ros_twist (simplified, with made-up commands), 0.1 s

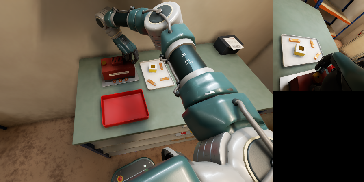R 610 -211 114, 0 1 -100, -82 -58 -1, 38, tips 15 21 125, 24 73 125, 6 73 125, -10 40 66, -21 39 59. Base. Head -24 57. Camera 119 -31 606, 49 -22 -84, -41 -91 0

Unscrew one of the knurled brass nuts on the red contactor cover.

twist: {linear: {x: 0.000, y: 0.000, z: 0.000}, angular: {x: 0.00, y: 0.00, z: 0.00}}
gripper: {position: 0.037}
thumb: {thumb_x: 0.000, thumb_y: 0.000, thumb_z: 0.000}
index: {index_x: 0.000, index_y: 0.000, index_z: 0.000}
middle: {middle_x: 0.000, middle_y: 0.000, middle_z: 0.000}
ring: {ring_x: 0.000, ring_y: 0.000, ring_z: 0.000}
little: {little_x: 0.000, little_y: 0.000, little_z: 0.000}
cmd_vel: {linear: {x: 0.000, y: 0.000}, angular: {z: 0.00}}
head: {pan: 0.00, tilt: 0.00}
